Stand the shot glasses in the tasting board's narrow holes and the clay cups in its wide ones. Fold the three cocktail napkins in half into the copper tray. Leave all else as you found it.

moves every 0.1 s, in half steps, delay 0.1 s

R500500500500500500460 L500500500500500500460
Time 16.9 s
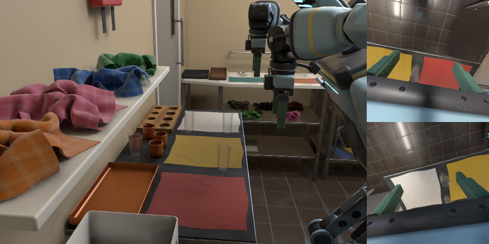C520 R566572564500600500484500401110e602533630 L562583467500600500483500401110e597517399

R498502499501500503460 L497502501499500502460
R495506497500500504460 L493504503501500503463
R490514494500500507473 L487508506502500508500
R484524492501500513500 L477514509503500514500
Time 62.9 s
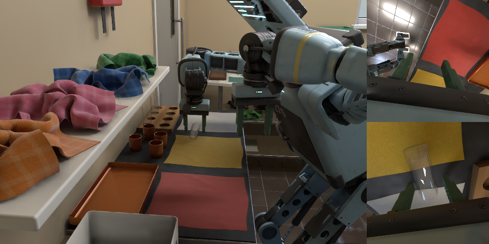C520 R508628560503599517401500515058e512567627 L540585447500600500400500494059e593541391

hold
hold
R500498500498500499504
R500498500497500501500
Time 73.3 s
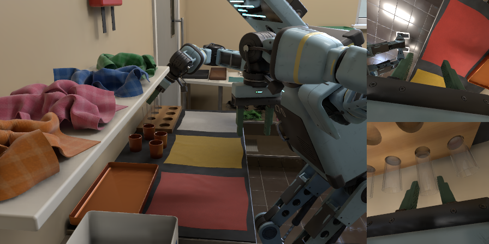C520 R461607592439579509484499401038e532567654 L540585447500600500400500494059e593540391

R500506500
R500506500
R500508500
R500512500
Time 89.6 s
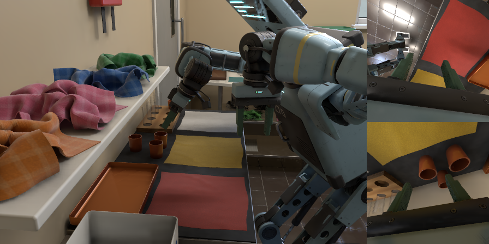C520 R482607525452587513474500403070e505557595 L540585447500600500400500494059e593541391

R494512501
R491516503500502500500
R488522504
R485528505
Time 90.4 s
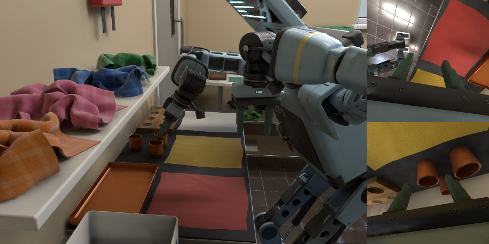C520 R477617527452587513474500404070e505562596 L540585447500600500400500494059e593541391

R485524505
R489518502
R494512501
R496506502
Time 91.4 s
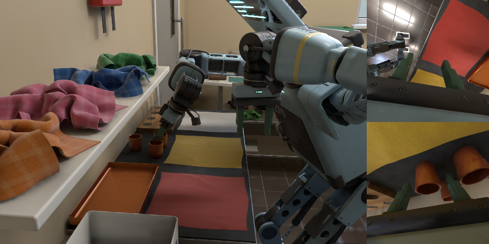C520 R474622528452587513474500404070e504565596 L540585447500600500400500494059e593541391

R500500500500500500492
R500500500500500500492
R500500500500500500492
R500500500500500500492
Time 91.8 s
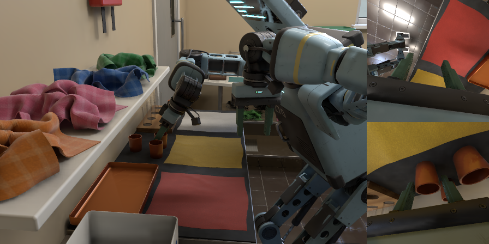C520 R474622528452587513474500404054e504565596 L540585447500600500400500494059e593541391

R500500500500500500492
hold
R500500500500500500492
R500500500500500500492
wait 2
R500494500
R500486500
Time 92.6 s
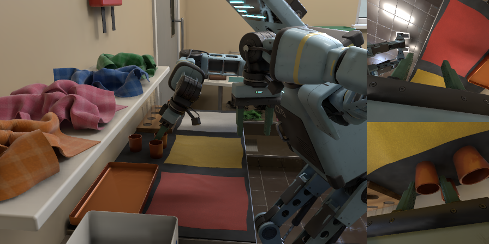C520 R474622528452587513474500404047e504565596 L540585447500600500400500494059e593541391

R500470500
R501458503
R502448516500498500500
R503448533
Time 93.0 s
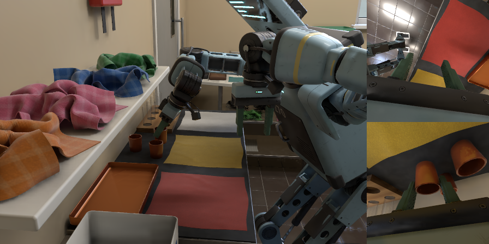C520 R474616528452587513474500404047e505562597 L540585447500600500400500494059e593541391

R502466552500496500500
R502488568500494500500
R502500575500494500500
R505500574501494498500
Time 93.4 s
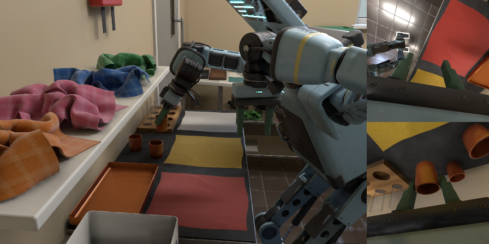C520 R475609539451586511477500403047e507559609 L540585446500600500400500494059e593541391

R505502574501494498500
R505502574500494500500
R505502574500494500500
R505502574500496500500
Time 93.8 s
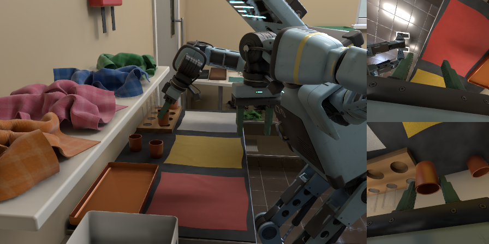C520 R476609555451587509482500402047e512560626 L540585447500600500400500494059e593541391

R505502574500498500500e541500569
R506502575
R506500575
R506500575
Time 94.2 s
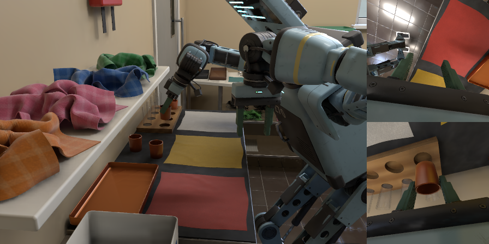C520 R477610572451587508484500401047e522561642 L540585447500600500400500494059e593541391

R506502575
R506502575
R506500575
R507500574
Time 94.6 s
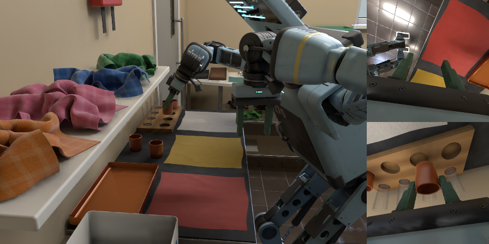C520 R478610589451587508484500401047e534564655 L540585447500600500400500494059e593541391

R507502574
R507504571
R505516551
R502526530
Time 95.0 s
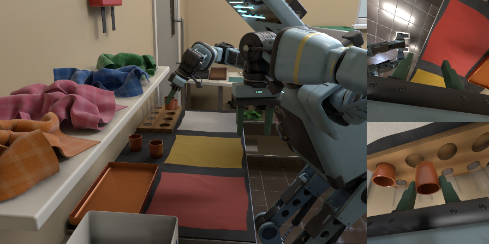C520 R480610605451587508484500401047e548567665 L540585447500600500400500494059e593541391

R500526512
R501518503
hold
R500502500
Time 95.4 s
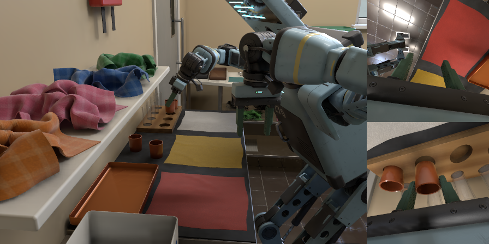C520 R480615609451587508484500401047e552569667 L540585447500600500400500494059e593541391

hold
hold
R501502498
R501504498
R501504498
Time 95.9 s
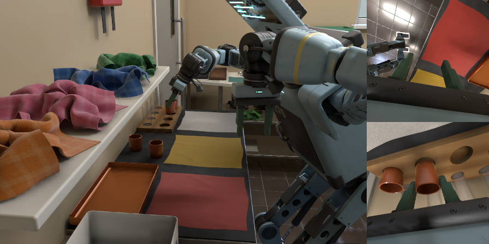C520 R481616609451587508484500401047e552569667 L540585447500600500400500494059e593541391

R498506499
R498506499
R500506500
R500508500e502494504
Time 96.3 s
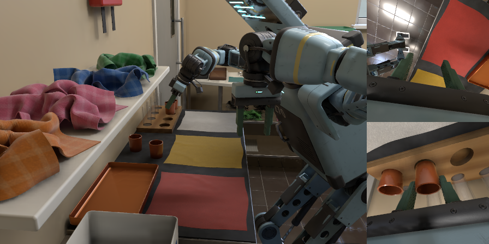C520 R480617608451587508484500401047e551569667 L540585447500600500400500494059e593541391

R500512500
R500512500
R500512500
R500508500
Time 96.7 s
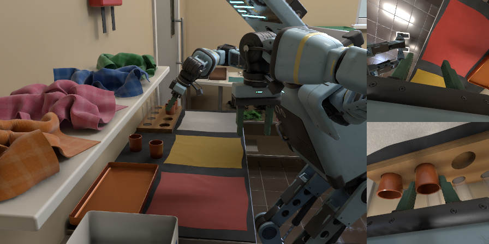C520 R481620608451587508484500401047e551569667 L540585447500600500400500494059e593541391

R500506500
hold
hold
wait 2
R500502500500500500514
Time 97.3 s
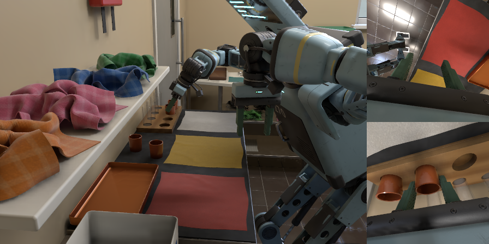C520 R481621608451587508484500401047e551569667 L540585447500600500400500494059e593541391

hold
hold
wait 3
R503494499
R507486500
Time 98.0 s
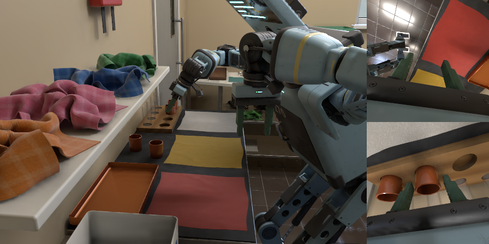C520 R481621608451587508484500401061e551569667 L540585447500600500400500494059e593541391

R514474500
R521462497
R529450492
R531442485
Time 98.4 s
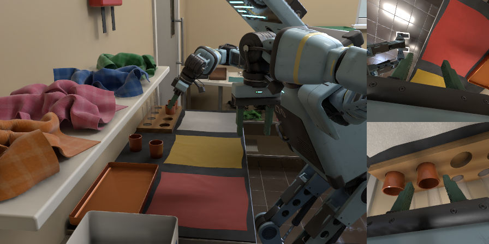C520 R484615608450586508484500401061e553569668 L540585447500600500400500494059e593541391

R521452464
R509472442
R499488428
R492496424e427478451
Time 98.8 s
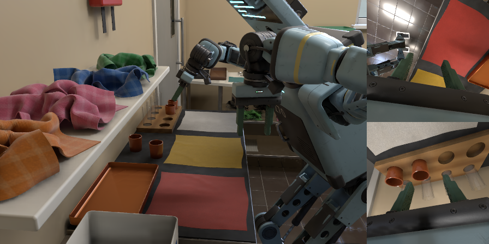C520 R488605600450586508484500401061e548565665 L541585447500600500400500494059e593541391

R490500422e429472445
R490500422500498500503e432480442
R490500422e436486440
R490502422500500500503e440484435
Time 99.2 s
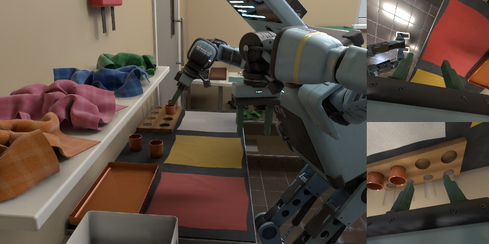C520 R486605583450586508484500401062e532560653 L540585447500600500400500494059e593541391

R490500422e443488433
R492500424e449492431
R491500425e454492430
R490500422498500499503e459490426
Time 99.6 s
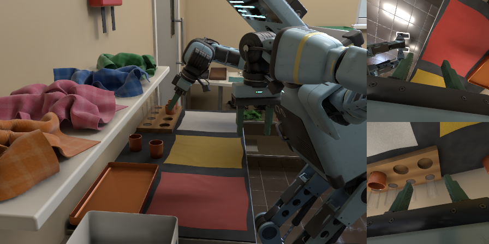C520 R484605566451587508484500401065e519558638 L540585447500600500400500494059e593540391

R490500422
R492500424
R492498424
R492500424500498500503
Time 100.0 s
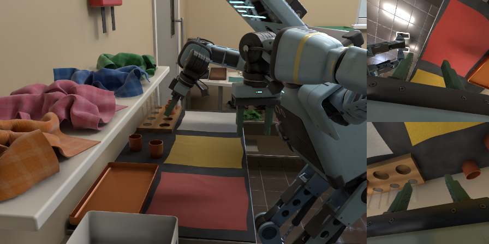C520 R482605551451587508484500401068e511556621 L540585447500600500400500494059e593541391

R492502424
R495504423
R497504424
R499506423500500500503
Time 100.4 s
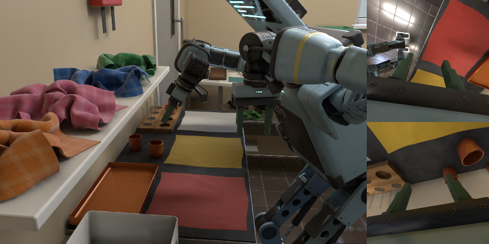C520 R480605532451587508485500401071e506556604 L540585447500600500400500494059e593541391

R499506423
R500506426
R501506436
R501504451
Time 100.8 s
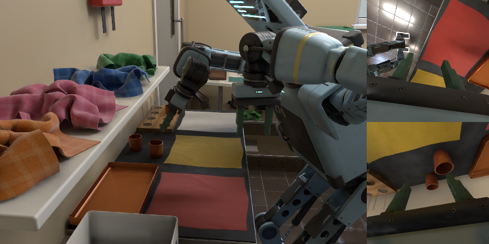C520 R480607515451587508484501401074e505557587 L540585447500600500400500494059e593541391

R500502467
R500502481
R500500493
R499500497
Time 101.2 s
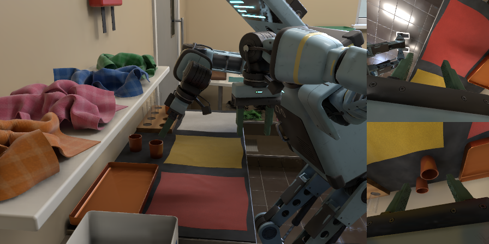C520 R480607507451587508484501401074e506557579 L540585447500600500400500494059e593541391

hold
hold
R499502502
R496506502
R493510500499500502500
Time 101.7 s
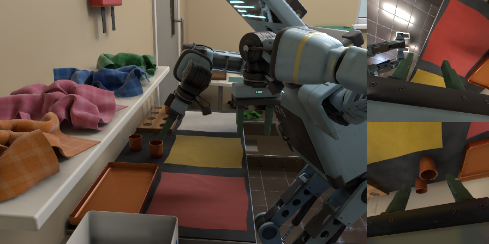C520 R480608507451587508485500401074e506557579 L540585447500600500400500494059e593541391

R490516501
R486522503
R482526503
R482528503
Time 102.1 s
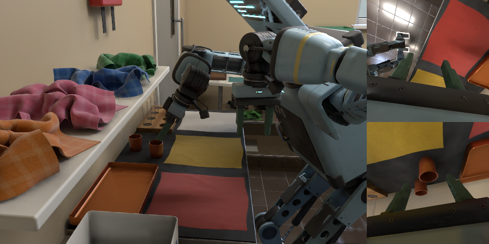C520 R478611507451587508485500401074e506559579 L540585447500600500400500494059e593541391

R484530502
R484528502
R484526502
R486524503
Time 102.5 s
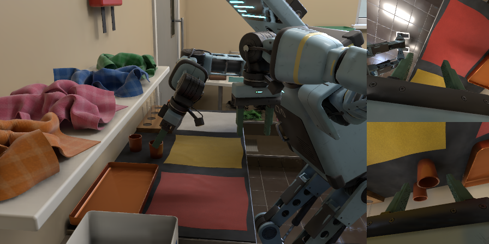C520 R474617508451587508485500401074e505563580 L540585447500600500400500494059e593541391

R489520502
R492512502
R496506500
hold
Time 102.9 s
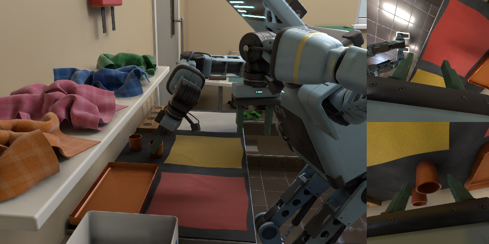C520 R471622508451587508485500401074e505565580 L540585447500600500400500494059e593541391

R500502500
hold
R500500500
R500500500500502500492
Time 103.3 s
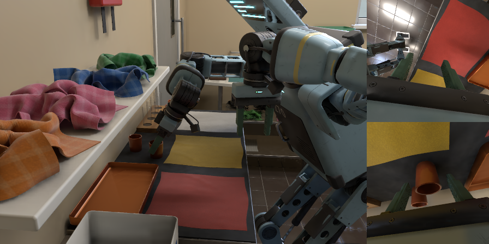C520 R471622508450587508485500401074e505565580 L540585447500600500400500494059e593541391

hold
R500500500500500500492
hold
R500500500500500500492
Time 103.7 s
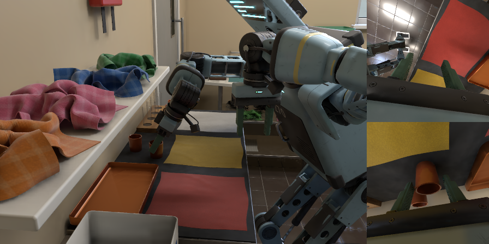C520 R471622508451587508484500401059e505565579 L540585447500600500400500494059e593541391

hold
R500500500500500500492
hold
R500500500500500500492
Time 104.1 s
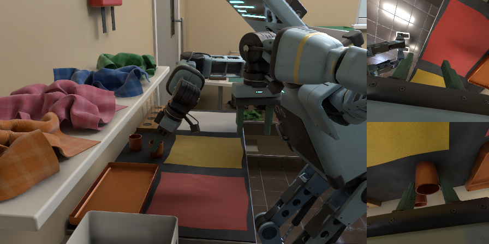C520 R471622508451587508484500401046e505565579 L540585447500600500400500494059e593541391

hold
R500500500500500500492
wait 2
R500494500
R500484500
R500470500
R501458503
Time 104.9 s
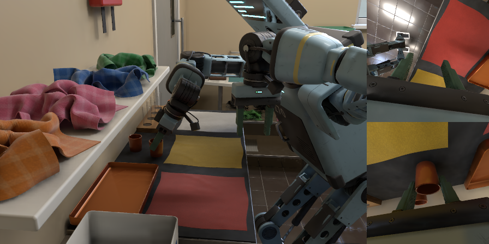C520 R471620508451587508484500401046e505565580 L540585447500600500400500494059e593541391

R502448516
R503446533
R504466553
R505488570
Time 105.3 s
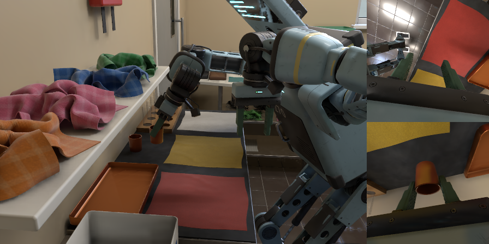C520 R471609513450586508484500401046e505559584 L540585446500600500400500494059e593541391

R503498576
R503500576
R506502575
R506502575
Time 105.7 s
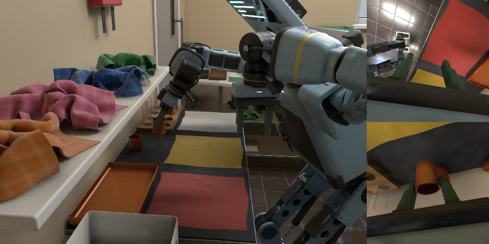C520 R473609530450586507484499401046e505558600 L540585447500600500400500494059e593541391

R505502574
R505502574e519494574
R506500575
R506500575
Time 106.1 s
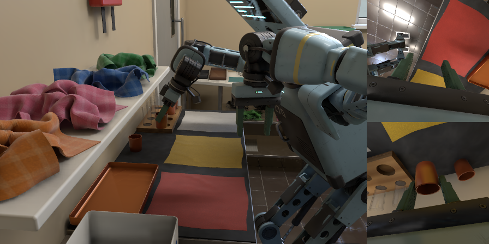C520 R474609546450587507484499401046e509558616 L540585447500600500400500494059e593541391

R503502576
R503502576
R506502575
R506502575
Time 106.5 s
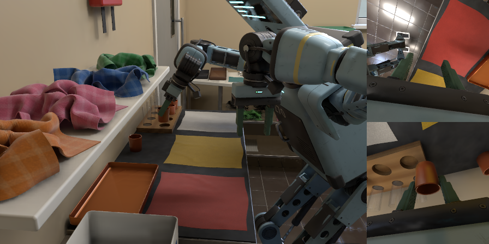C520 R475609563451587508484500401046e516559632 L540585447500600500400500494059e593541391

R506502575
R506502575
R506502575
R504504572e552508555
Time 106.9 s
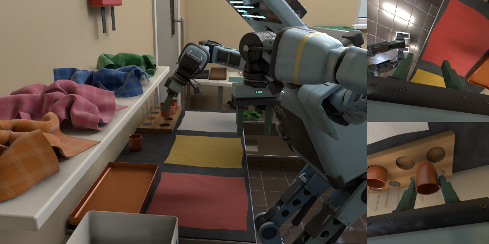C520 R477610580451587508484500401046e526562647 L540585447500600500400500494059e593541391

R504516550e538508537
R503528528e522508521
R501528513e508510505
R498516503
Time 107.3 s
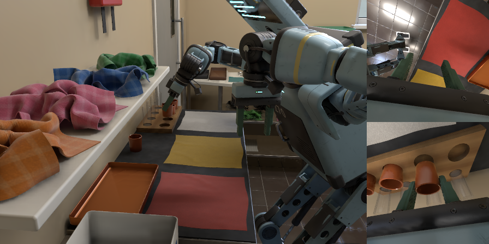C520 R478614590451587508484500401046e534564656 L540585447500600500400500494059e593541391

R500508500
hold
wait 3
R501502498
R501504498
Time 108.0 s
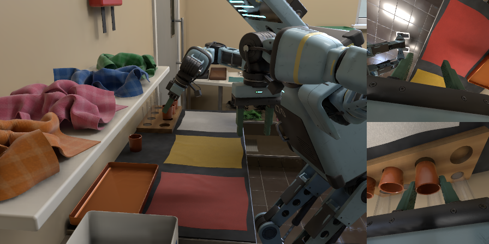C520 R478616590451587508484500401046e535565656 L540585447500600500400500494059e593540391

R500506500
R500506500
R500508500
R500510500
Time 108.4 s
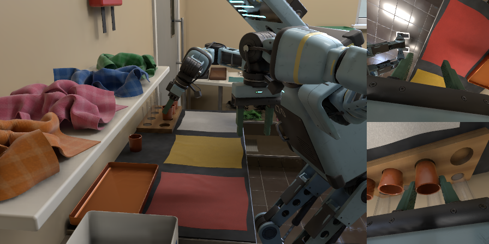C520 R478617590451587508484500401046e535565656 L540585447500600500400500494059e593540391

R500510500
R500510500
R500510500
R500512500
